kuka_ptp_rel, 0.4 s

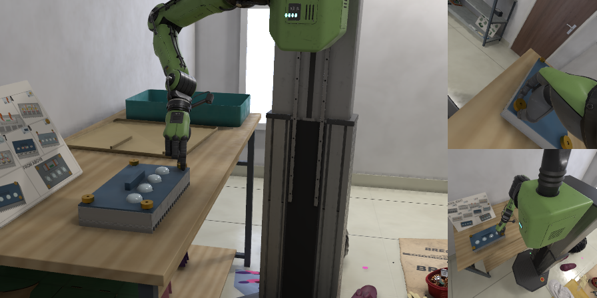R joints -60 62 131 -29 47, 227 -277 68, 1 1 -100, 95 31 1, 8, tips 8 31 124, 22 65 126, 7 44 70, -10 42 62. Torso joints 788. Base. Camera 1295 256 461, -89 -35 -28, -36 93 2

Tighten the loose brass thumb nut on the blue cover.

PTP_REL {A1 -0.03, A2 -0.05, A3 0.05, A4 -0.03, A5 -0.06}
GRIP(0.0)
SET_thumb({thumb_x 1.8, thumb_y -10.9, thumb_z 2.2})
SET_index({index_x -3.8, index_y 10.6, index_z 2.9})
